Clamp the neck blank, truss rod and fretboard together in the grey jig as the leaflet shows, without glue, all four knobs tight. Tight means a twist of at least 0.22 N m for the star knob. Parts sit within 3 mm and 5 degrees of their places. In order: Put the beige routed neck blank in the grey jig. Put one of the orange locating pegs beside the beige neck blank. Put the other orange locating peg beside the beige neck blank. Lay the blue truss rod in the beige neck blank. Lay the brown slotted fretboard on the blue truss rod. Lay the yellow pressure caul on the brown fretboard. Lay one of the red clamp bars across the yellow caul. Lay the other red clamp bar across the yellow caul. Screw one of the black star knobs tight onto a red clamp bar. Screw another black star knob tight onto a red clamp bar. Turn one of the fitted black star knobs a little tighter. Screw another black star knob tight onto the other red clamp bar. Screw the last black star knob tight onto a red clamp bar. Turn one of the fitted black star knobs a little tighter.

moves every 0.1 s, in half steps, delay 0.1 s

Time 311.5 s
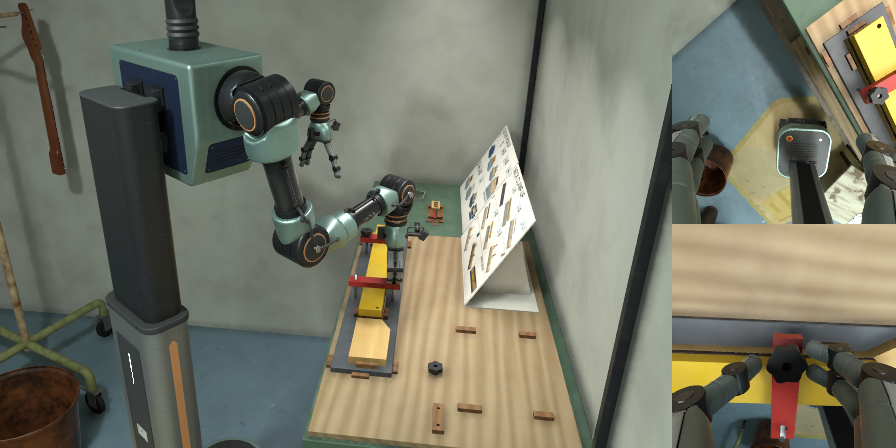C525 R537710609500600500506500400040t500471645i512528647m488529646e480659554 L487671706500600500570500428126t500575645i512426647m488426647e430639656

R496500498500386500500
R496500498500384500500
R497500500500384500500
R497502500500386500500
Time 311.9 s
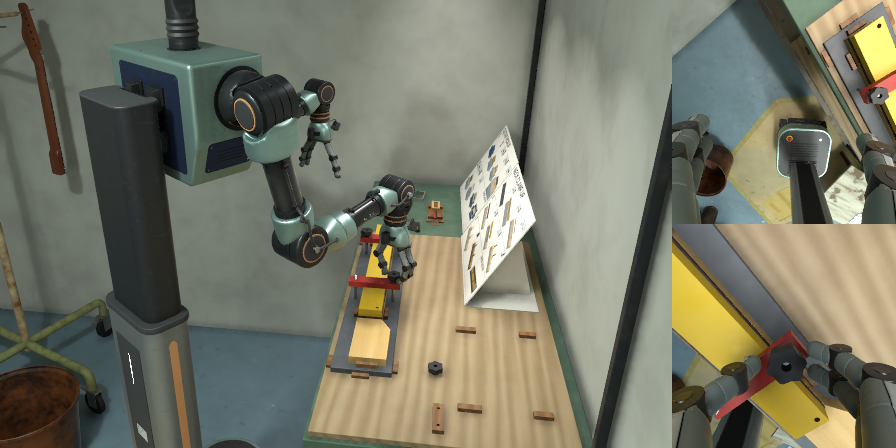C525 R537710609500600500584500446041t500471645i512528647m488529646e480659554 L487671706500600500570500428126t500575645i512426647m488426647e430639656

R497502500500386500500
R499502498499386498500
R499500498499384498500
R497500500500386500500
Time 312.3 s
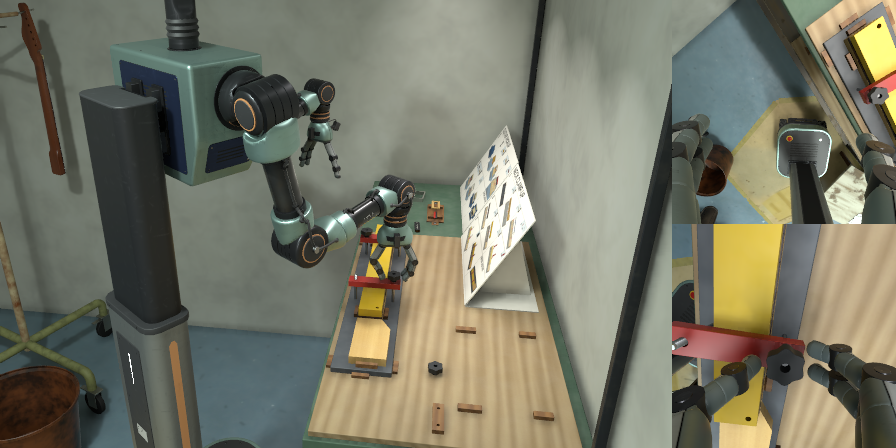C525 R537710608501600500597499526041t500471645i512528647m488529646e480659554 L487671706500600500570500428126t500575645i512426647m488426647e430639656

R497500500498382501500
R499500498498384501500
R500500500500384500500
R500502500500384500500
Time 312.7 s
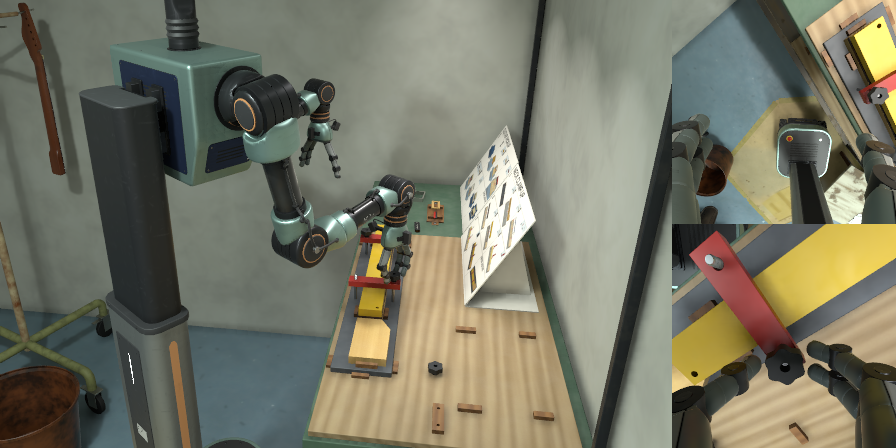C525 R537710608500600500545500590041t500471645i512528647m488529646e480659554 L487671706500600500570500428126t500575645i512426647m488426647e430639656

R498502501500384500500
R498500501500384500500
R498500501500384500500
R498500501500384500500
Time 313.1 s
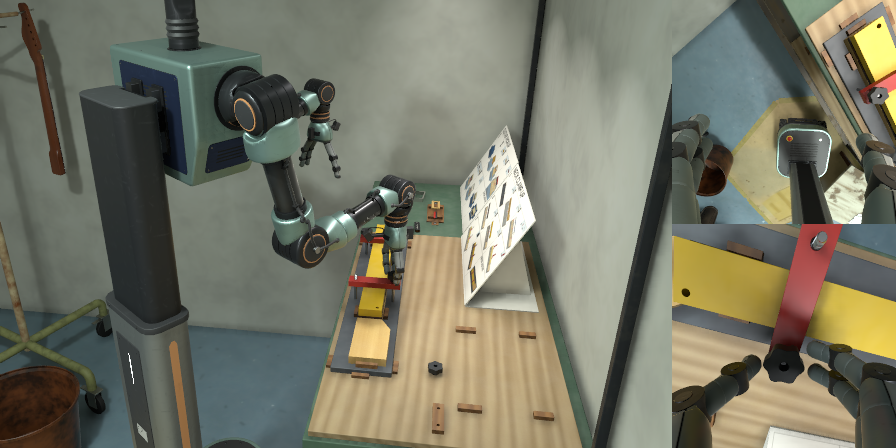C525 R537710608500600500473500596041t500471645i512528647m488529646e480659553 L487671706500600500570500428126t500575645i512426647m488426647e430639656

R498502501498384501500
R498502501499384498500
R498500501500386500500
R497500500500386500500
